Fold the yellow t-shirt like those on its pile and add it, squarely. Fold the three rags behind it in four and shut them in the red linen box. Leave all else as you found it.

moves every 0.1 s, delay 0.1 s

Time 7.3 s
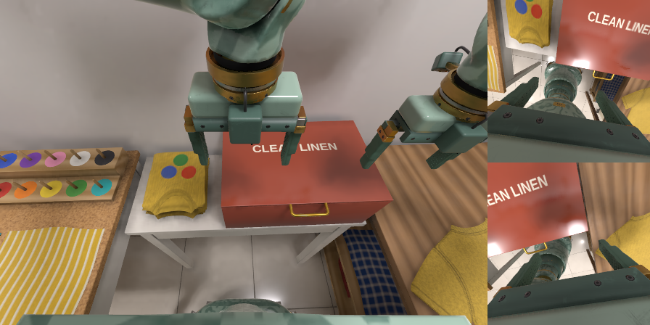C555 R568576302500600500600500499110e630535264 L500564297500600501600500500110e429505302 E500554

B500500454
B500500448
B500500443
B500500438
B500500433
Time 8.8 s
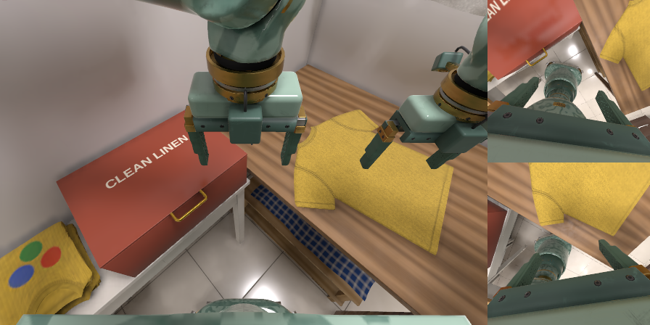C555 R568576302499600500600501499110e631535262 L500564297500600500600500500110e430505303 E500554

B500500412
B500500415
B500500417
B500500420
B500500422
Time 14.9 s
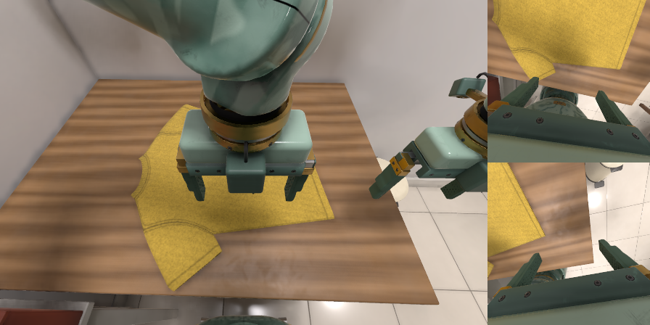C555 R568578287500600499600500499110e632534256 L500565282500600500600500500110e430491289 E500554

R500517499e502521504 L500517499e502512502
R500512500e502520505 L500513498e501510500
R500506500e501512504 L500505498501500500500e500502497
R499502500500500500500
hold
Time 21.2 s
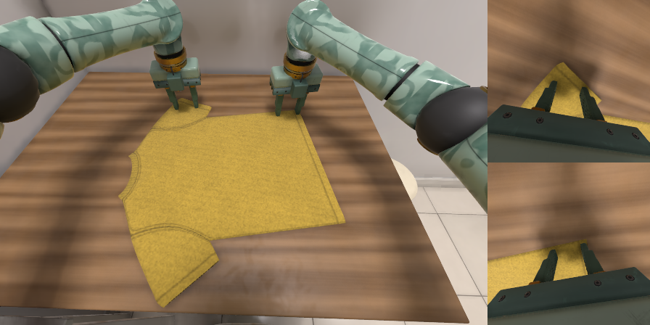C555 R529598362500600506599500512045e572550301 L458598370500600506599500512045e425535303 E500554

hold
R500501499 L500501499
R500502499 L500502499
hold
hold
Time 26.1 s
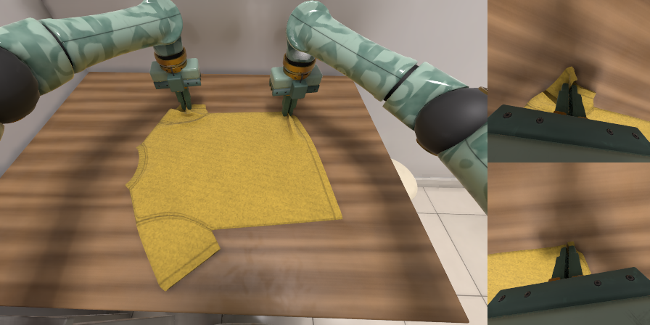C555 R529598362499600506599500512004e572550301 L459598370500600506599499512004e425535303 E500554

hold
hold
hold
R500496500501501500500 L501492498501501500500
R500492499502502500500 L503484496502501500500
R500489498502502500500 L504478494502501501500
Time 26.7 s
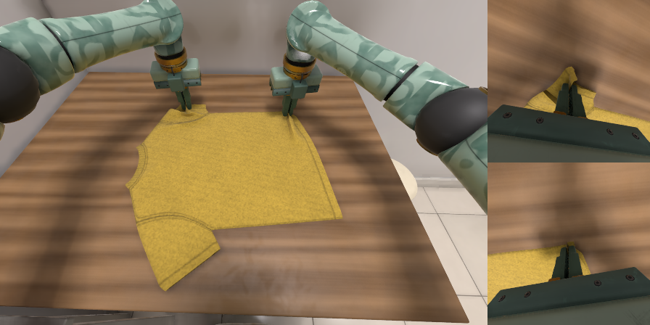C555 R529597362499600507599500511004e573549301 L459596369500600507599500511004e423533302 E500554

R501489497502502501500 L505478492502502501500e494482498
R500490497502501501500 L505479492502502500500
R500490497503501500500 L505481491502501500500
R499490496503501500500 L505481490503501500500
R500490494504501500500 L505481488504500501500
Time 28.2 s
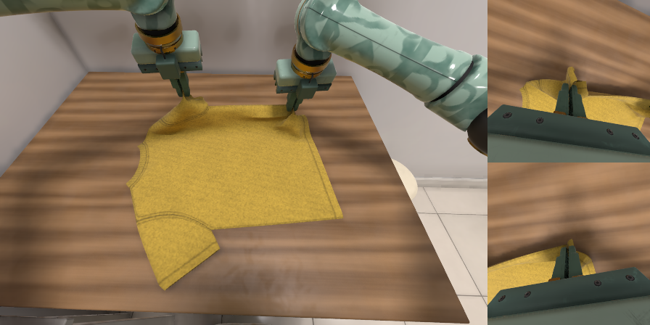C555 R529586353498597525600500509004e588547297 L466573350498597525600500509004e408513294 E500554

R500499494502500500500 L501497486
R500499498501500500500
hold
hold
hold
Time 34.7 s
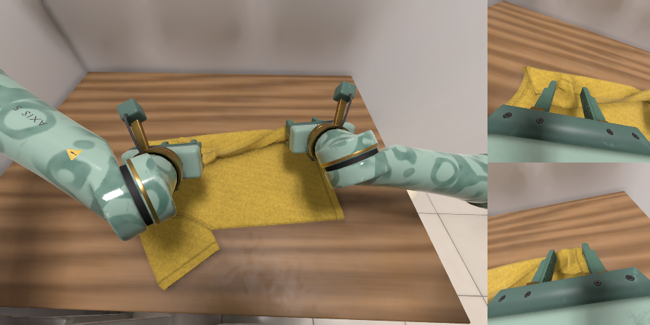C555 R533586338493550586600500509050e608566279 L467583320493557582600500509050e410519296 E500554

L500500498500500500500
R500500499
hold
hold
R501495504494500500500 L496495505495500500500
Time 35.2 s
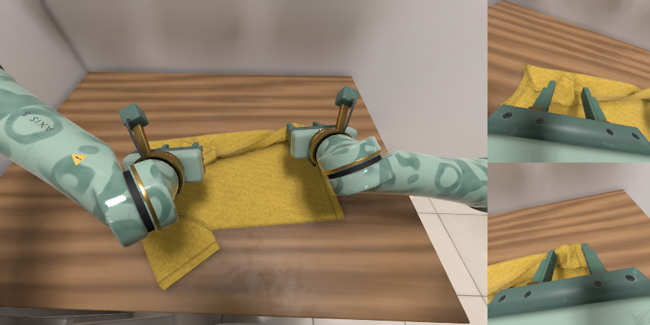C555 R533586337493550586600500509050e608566279 L467584319493557582600500509050e410520297 E500554

R502492509487500499500 L491490511489500499500
R502489511484500499500 L489487513486500498500
R503489510484500499500 L490488512486500499500
R504489510484500499500 L491488512486500499500
R503489510484500499500 L491487512486500499500
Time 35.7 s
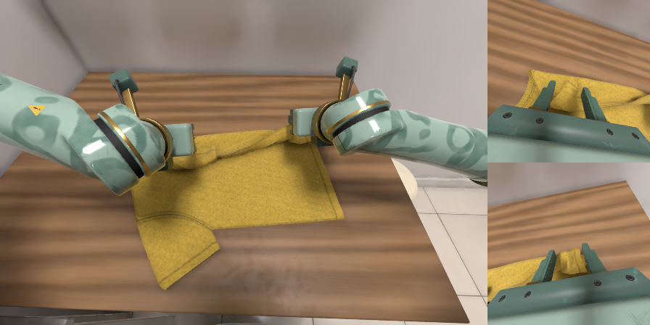C555 R534582342494568573600500509050e606557284 L463579325493572569600501509050e397516288 E500554

R502489509484500499500 L490487511486500498500
R503489509484500499500 L490487511486500498500
R503489509484500499500 L491487511486500498500
R503488509485500498500 L491487512486501499500
R502488509485500498500 L490487512487500499500
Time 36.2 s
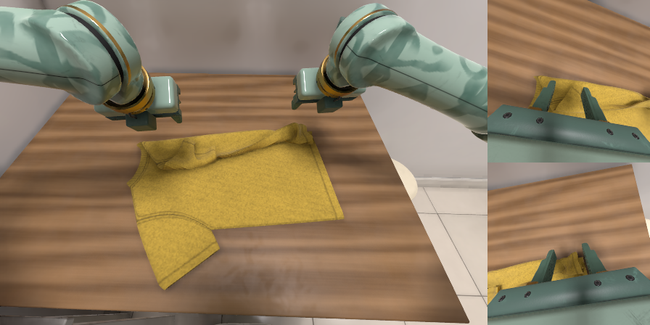C555 R536577347495586550600500509050e601547291 L458572331496588548600500509050e391514284 E500554

R502488509484500499500 L490486511487500499500
R503488508484500499500 L490486511486500499500
R503488508486500499500 L492487510487500499500
R502492505491500499500 L495492506492500499500
hold
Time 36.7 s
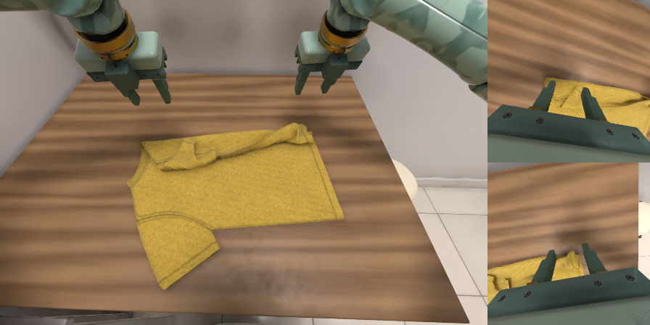C555 R537571352497597526600500509050e593538296 L453566337498597526600500509050e393512284 E500554

hold
L500499499
R500499499500499500495 L500499499500501500495
R499499497500493499500 L502499497499507501500
R499499494499487498500 L504500494499514502500
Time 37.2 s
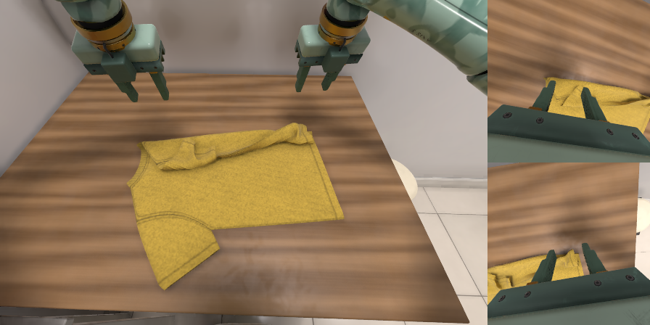C555 R537571352498597524600500509045e593538296 L453566337498597525600500508045e393512284 E500554

R499500493499483498500 L505500493499517503500
R499500493498483497500 L505500493498517503500
R499501493498483497500 L505501494498517502500
R498500494499482497500 L505502495498518502500
R498500495499482498500 L505502495498518502500
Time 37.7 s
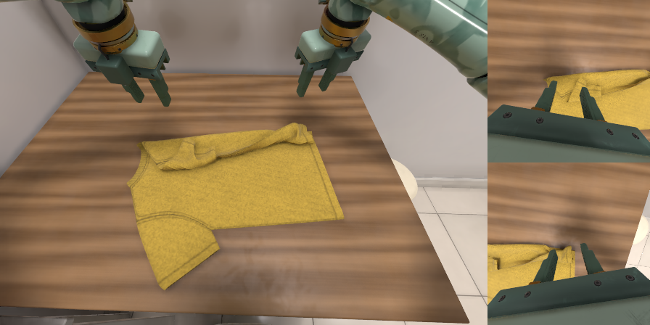C555 R537571349495598521592496539045e593540295 L456566334501598522597504477045e393514285 E500554

R499500495498483497500 L505501495498517503500
R500501495498483497500 L504502495498517503500
R499501495498483497500 L504502496498517502500
R499502496498483497500 L504503496498517502500
R499502497498482498500 L504504496498518503500
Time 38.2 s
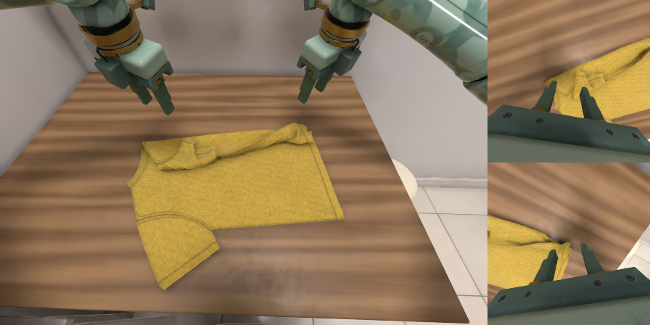C555 R536572347495598516574493566045e593541296 L458567332503598517585507447045e393517287 E500554

R500502497499482498500 L504504497498518503500
R500502497499483497500e497507501 L504505497498517502500
R499502497499483497500 L504505497498517502500
R499503497498483497500 L504506498498517502500
R500503497498483497500 L504506498498517502500
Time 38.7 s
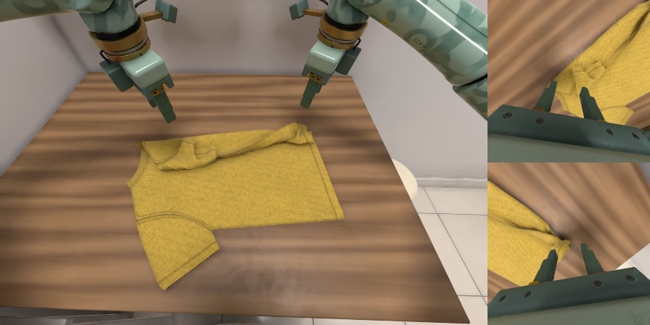C555 R536573345495599512549492587045e591544296 L460570331503599513563508423045e395520289 E500554

R500503498498483497500 L503507498499517503500
R500503498499482497500 L503507498499518503500
R500504498499483498500 L503508498498518502500
R500505498498483498500 L503509498498517502500
R500505499498483497500 L503509498498517503500
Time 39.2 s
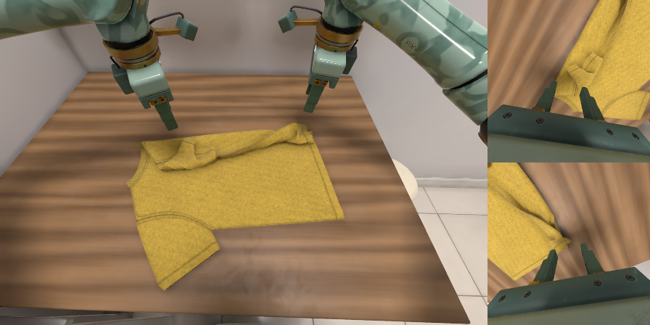C555 R536575344496600508519493598045e589546297 L462574330502600508535507407045e397525291 E500554

R500505499499482497500 L503509499498517503500
R500508498499483497500 L503512499498516502500
R500519498496489498500 L503522499496512501500
R500527499494494499500 L502529499495506500500
R500521500 L501522500496502500500
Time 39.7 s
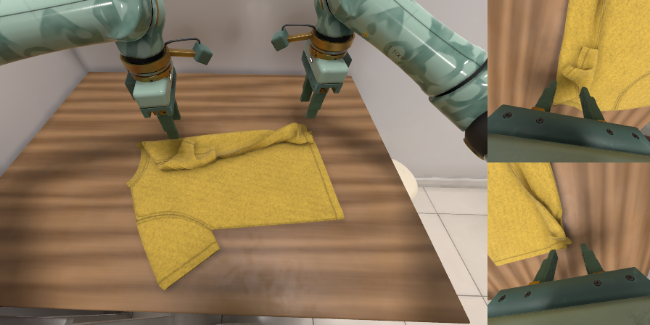C555 R536582344499600502493498600045e586551297 L463583330500600502509502400045e400532294 E500554

hold
hold
hold
R500506499 L501505500
R500512499 L502511500
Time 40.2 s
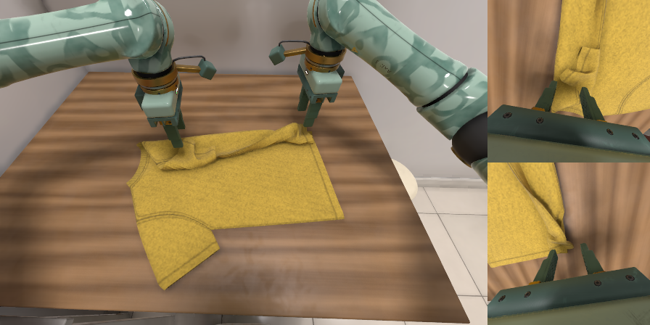C555 R536585344499600500491500600045e586552297 L464587330500600500509500400045e400533294 E500554

R500515498 L503513501
R499515498 L503512501
R499515498 L502513501
R499514499 L502512501
R499508499 L501507500
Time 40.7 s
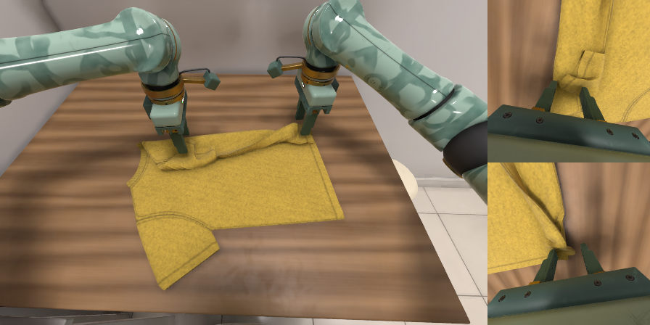C555 R535594344499600500492500600045e586559295 L465594331500600500509500400045e402538295 E500554

R500503499 L501502499
hold
hold
hold
hold
R500499499500500500493 L500499500500500500493
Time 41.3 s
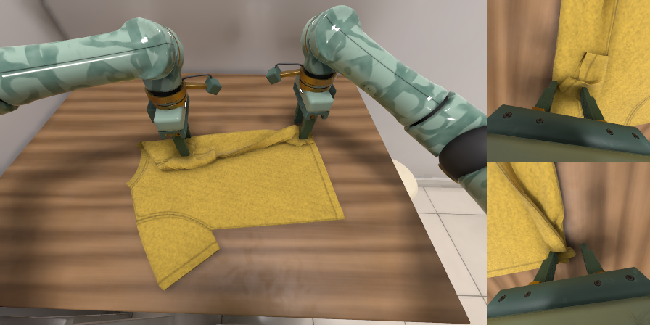C555 R535595343499600500492500600045e586560295 L465595331500600500509500400045e402538295 E500554

hold
R500499500500500500493 L500499499500500500493
hold
R500499499500500500493 L500499499500500500493
hold
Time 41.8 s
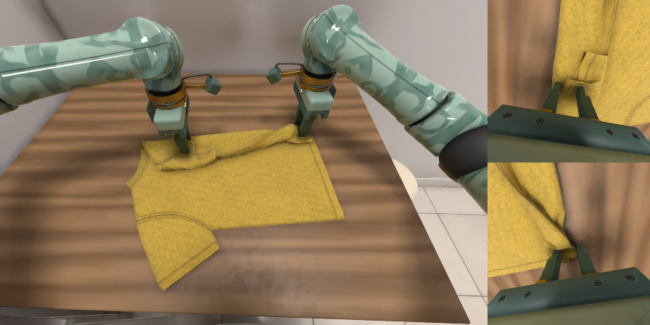C555 R535595343499600500492500600024e586560295 L465595331500600500509500400024e402538295 E500554

R500499499500500500493 L500499500500500500493
R500499500
R500500500500500500493 L500499500501500500493
L500500499
R500499499500500500497 L500500499500500500497
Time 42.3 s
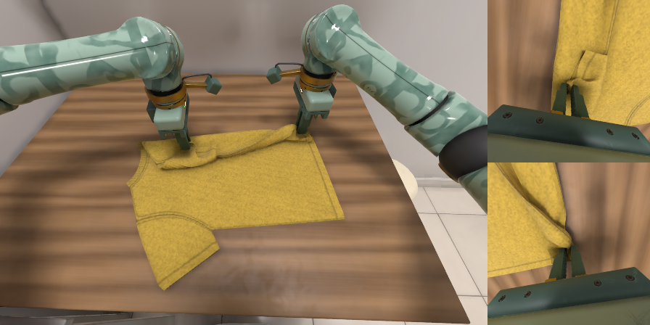C555 R535595344499600500492500600010e585560295 L465595331500600501509501400010e402538295 E500554

hold
R500499499500500500497 L500499500500500500497
hold
L500499499
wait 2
R500499500500500500504 L500499500500500500504
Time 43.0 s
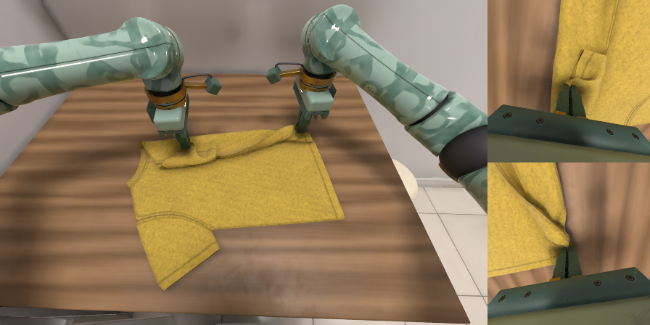C555 R535595343499600500492500600002e586559295 L465595331500600500509500400003e402538295 E500554

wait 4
R500500499
hold
hold
hold
R500496504 L499492503
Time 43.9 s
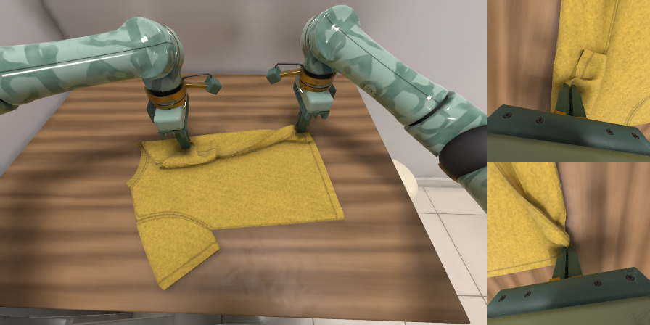C555 R535595343499600500492500600002e585560295 L465595331500600500509500400004e402538295 E500554

R500492509 L498484508
R499491511 L497480511
R500492510 L497481511
R500492510 L497481511
R500493509 L498481511
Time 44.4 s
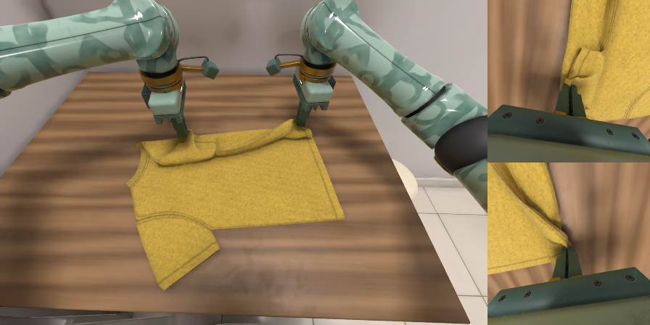C555 R535592348499600499492501600002e582556297 L464587335500600500509500400004e403533295 E500554

R500494508 L498481512
R500493507 L498482512
R500493507 L498482513
R500494507 L498482513
R501495506 L498482513
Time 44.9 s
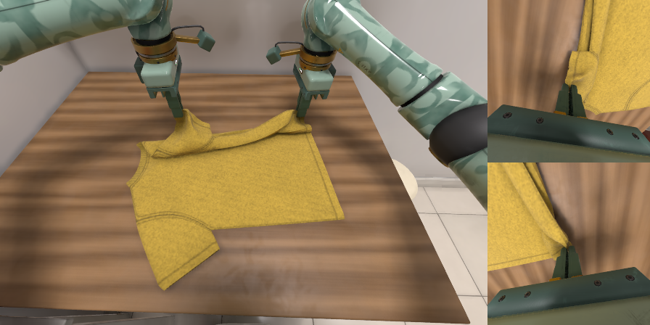C555 R535589353499600500491500600002e579554299 L463578342500600500509500400004e407528297 E500554

R501495505 L498483513
R501495505 L499483513
R501495504 L499484513
R501497502 L499489508
hold
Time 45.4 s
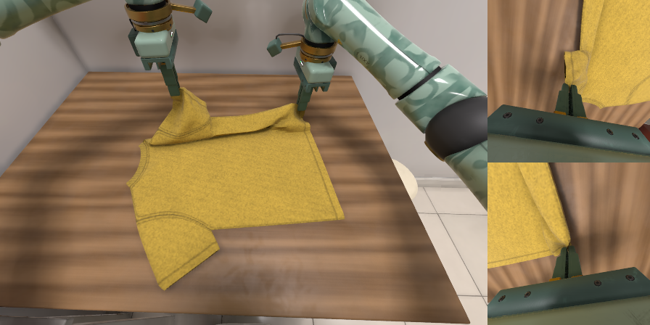C555 R536587355499600500492500600002e577552300 L462569349500600500509500400004e411524298 E500554

hold
hold
hold
hold
hold
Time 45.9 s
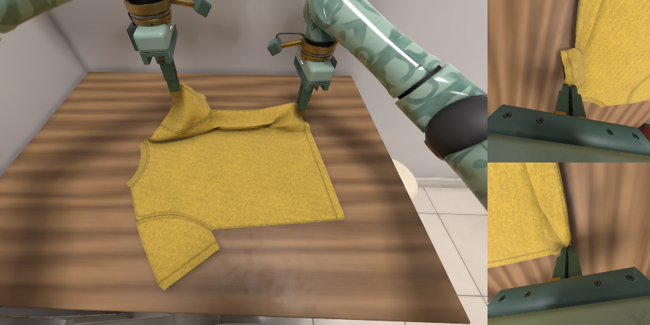C555 R536587356499600500492500600002e577552300 L462569349500600500509500400004e411524298 E500554

hold
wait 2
R501497501 L499496504
R501495503 L498493508
R501494503 L497492510
R501494503 L497492509
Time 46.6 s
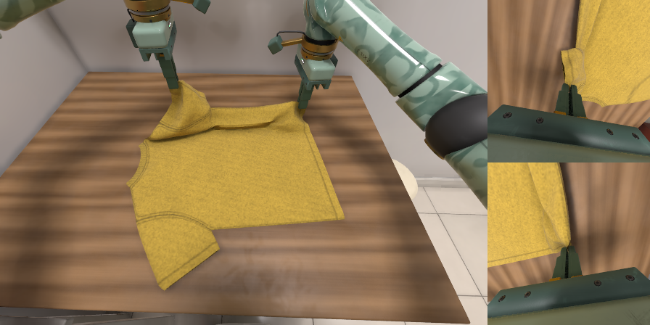C555 R536586356499600500491500600002e576551300 L461567352500600500509500400004e413523298 E500554

R502494503 L496492509
R502494503 L497492509
R501494503 L497492510
R501494503 L497492509
R500496502 L498495505
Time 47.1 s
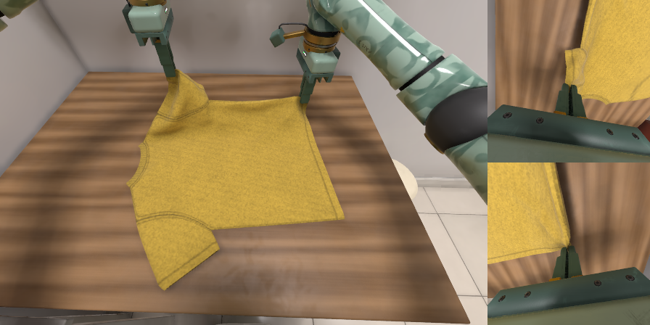C555 R537583358499600500492500600002e575549301 L459564357500600500509500400004e417522299 E500554

hold
hold
hold
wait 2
R501496495502500500500 L500495493502500500500
R501494489504500500500 L501492485504500500500
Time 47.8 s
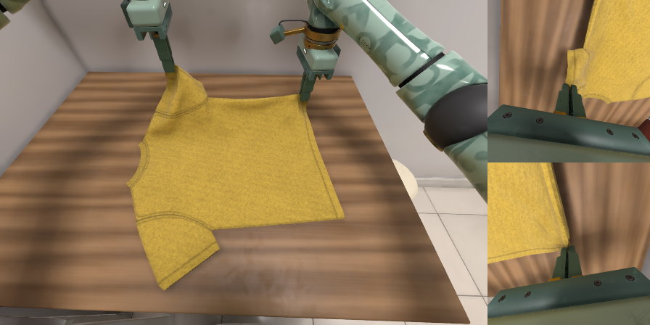C555 R537582359499600500492500600002e576548300 L459563358500600500509500400004e416521299 E500554

R501493486506500500500 L502491481505500500500
R501494487505500501500 L502493481505500500500
R502496488505500501500 L502495481505500500500
R501498488505500501500 L501497481506500501500
R501499488507500500500 L501498481507500501500
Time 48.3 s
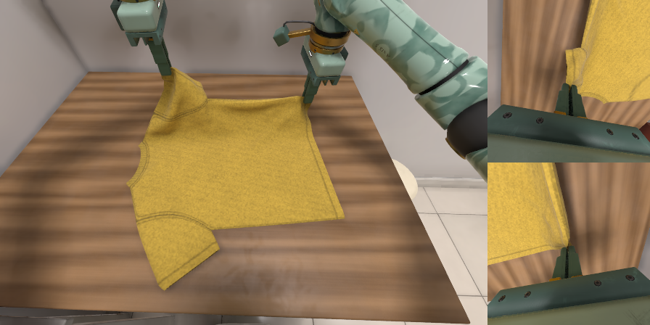C555 R538580352499599510492490599002e586551297 L460560349499599510509510401004e406519295 E500554

R501499488508500500500 L501499481507500501500
R501499489508500501500 L502499481507500500500
R501499489508500501500 L502499482508500500500
R501499489508500501500 L501499482508500501500
R501500490507500501500 L501499482507500501500
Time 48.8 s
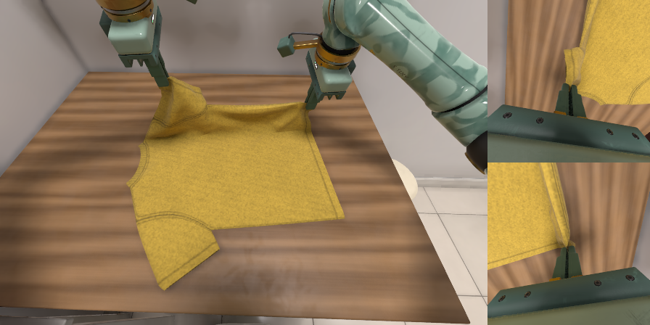C555 R538580347498597523492477597002e592554294 L461560340498597523509523403004e400519291 E500554

R501500493504500500500 L501499488
L501500495502500500500
R500499500500500500500
R500499500 L500500500
hold
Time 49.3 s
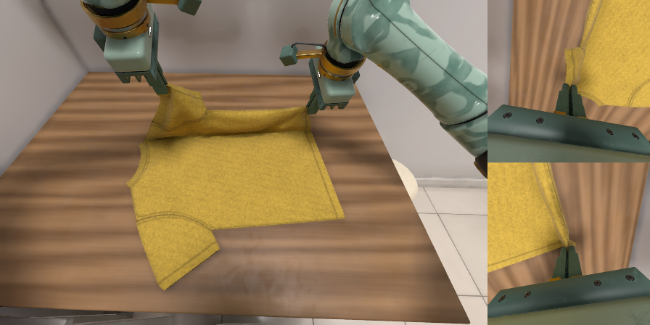C555 R538580345497596529492471595002e595556292 L461560335498595530509530405004e397518289 E500554

R500500499
Re498504498
Re497503496 L500500500e501497499
R500500499e496500494 L500500499e501496498
Re496498493 Le501496497
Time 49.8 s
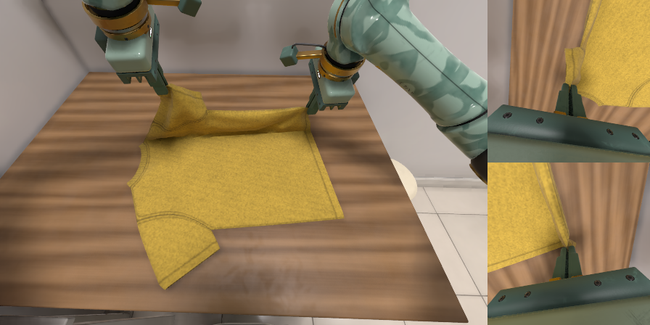C555 R538581345497596529492471595002e594558292 L461561336498595530509530405004e397519289 E500554

Re496497491 Le501495497
Re496496490 Le502494496
R500500499e495495489 Le502493495
Re494494488 L500501499e502493495
Re494492487 L500500500500500500500e502492494
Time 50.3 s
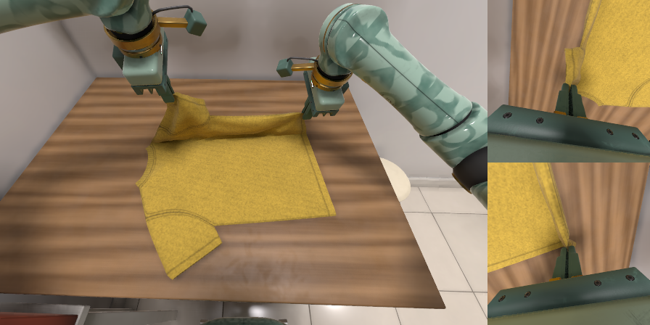C555 R538589350497596529492471595002e592564292 L461569341497595530508530405004e398524292 E500554

Re494491487 Le502492494
R500500499e495490487 Le502492494
Re495489488 L500500499e502491494
R500500499e495489488 Le502491494
Re495489488 Le503491494
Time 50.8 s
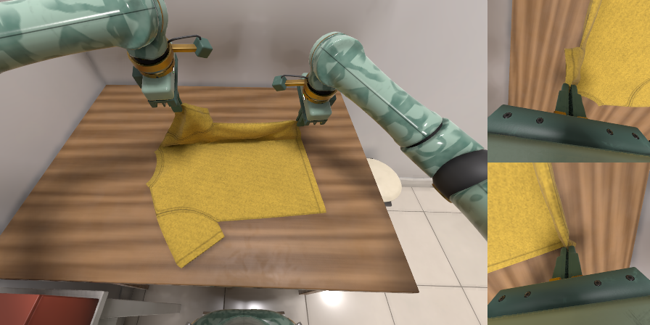C555 R538603357497596529492471595002e588571291 L461582348497596529508529405004e399531296 E500554

R500499499e495488489 L500499499e503492494
Re495488491 Le502492495
R500499499e496490493 Le502493495
Re498492494 L500499499e501494496
R500498499e498493496 L500498500e501495497
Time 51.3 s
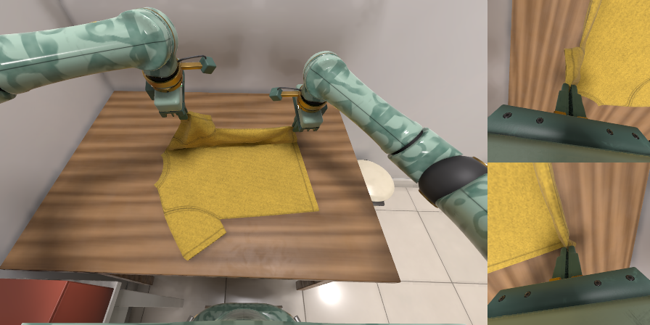C555 R538612361497596529492471595002e586575292 L461591352497596529508530405004e401537298 E500554

Re499495497
R500498499 L500498499
hold
hold
hold
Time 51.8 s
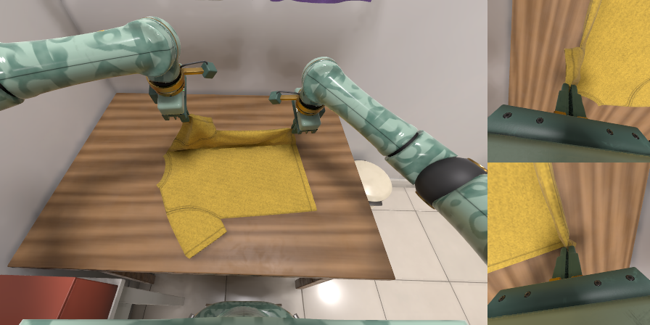C555 R538614362497596529492470595002e586576292 L461594353497595530508530405004e401539298 E500554

hold
hold
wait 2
R501501495506500500500 L501501489506500500500
R502503491511500501500 L502504478511500501500
R502504488514500501500 L502507472514500501500
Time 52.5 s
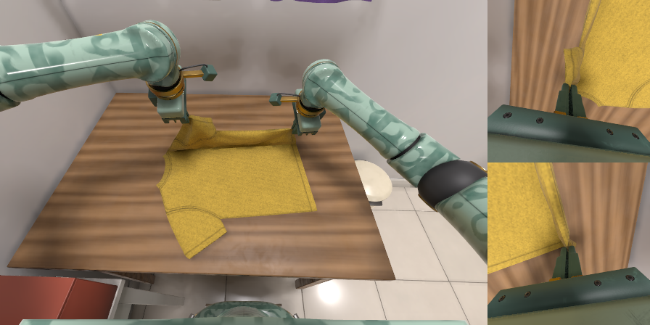C555 R539615361497593537492463593002e589578289 L462595349497593537508537408004e398539296 E500554

R502503489514500501500 L503508474514500501500
R501505490514500501500 L502511476514500502500
R501505491514500501500 L502511478513500502500
R501506492514500501500 L502513479513500501500
R501506493513500501500 L502516480512500501500
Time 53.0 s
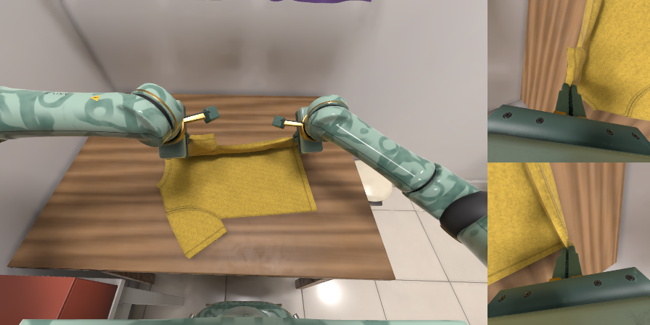C555 R539617356495582556493443582002e596584281 L463600338495582557507557418004e394543294 E500554

R500507493512499501500 L501519481512500501500
R500507493512499501500 L501520483512500501500
R501507494512500501500 L502522484511500501500
R501507495511500501500 L502522486510500501500
R500507496509500501500 L501524487509500501500
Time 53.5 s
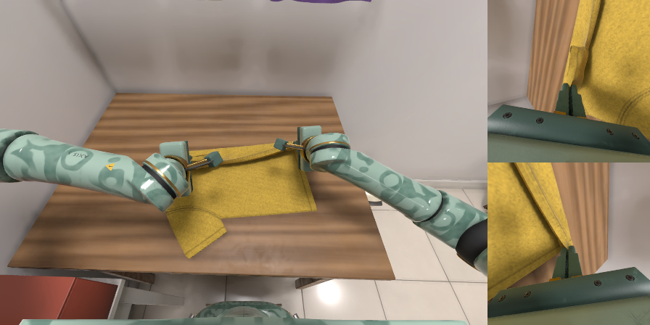C555 R539621353494567574494426567002e601590270 L463612329494567574506574433004e396557293 E500554

R500507496508500501500 L501525489508500501500
R501507496507500500500 L501526490507500501500e508522496
R501507496506500500500 L500525492506500501500e508518497
R500504498504500500500 L500516495504500500500
R500502499
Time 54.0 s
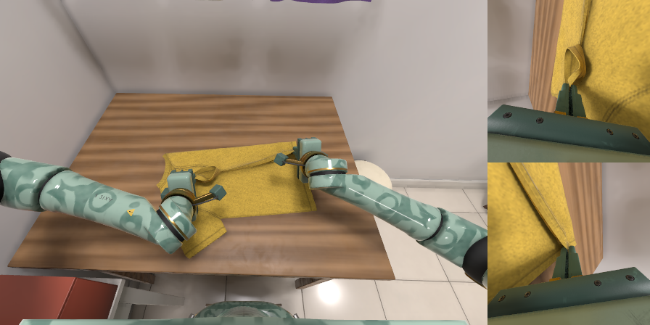C555 R540625351493558581495419558002e602592265 L464624324493558581505581442003e400568290 E500554

hold
hold
hold
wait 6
R499495503497500500500 L499490508496500500500
R499491506493500500500 L499480518493500500500
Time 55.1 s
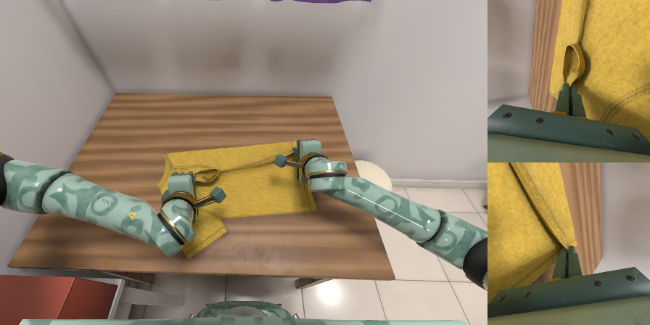C555 R540625351493559581494419558002e602592266 L464624324494559581505581442003e399566291 E500554

R499489508491500500500 L498476523491500499500
R500490509491500499500 L498477523491500499500
R499491509491500499500 L498478523491500499500
R499491509491500499500 L498479524491500499500e497472505
R499492510491500499500 L498480525491500499500e498473504
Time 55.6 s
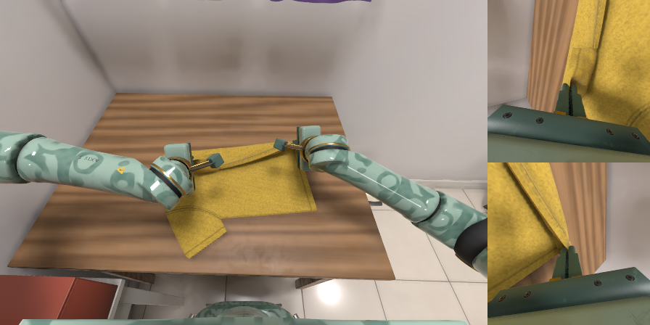C555 R539621355494569572494428569002e600589272 L463613335494569572506572431003e396555294 E500554

R499493511490500499500 L498481525490500499500e499476504
R499493511490500499500 L498482525488500499500
R499493512489500499500 L497482526486500499500
R499493513489501499500 L498482526485500498500
R499494513489501499500 L498484526484500498500
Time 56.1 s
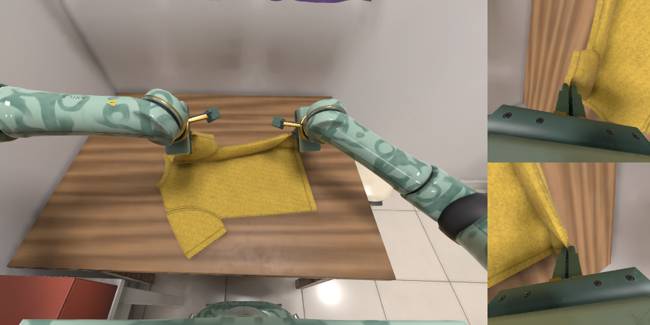C555 R539617361495581559492441581002e595584281 L462603349495583556507556418003e397542296 E500554

R498495513489500499500 L498488527484500498500
R498497513489500499500 L498492527485500498500
R498499513491500500500 L498496528488500498500
R499500513493500500500 L497499530490501499500
R499502513494500499500 L497503531490501500500
